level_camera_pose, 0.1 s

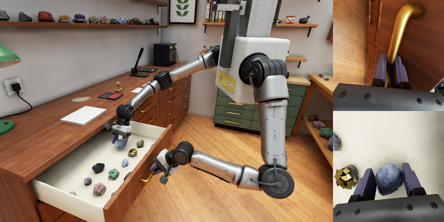R -244 588 868, -19 92 -34, -88 0 48, 51. L -37 581 660, -66 70 25, -66 -71 25, 12. Base. Camera 631, 1 41 91, 100 -2 0
R439647467481592466412500548051 L491645415434570525434429525012 B500500500

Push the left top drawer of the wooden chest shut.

R439651467482592466412500547041 L492645414434571526434429526000
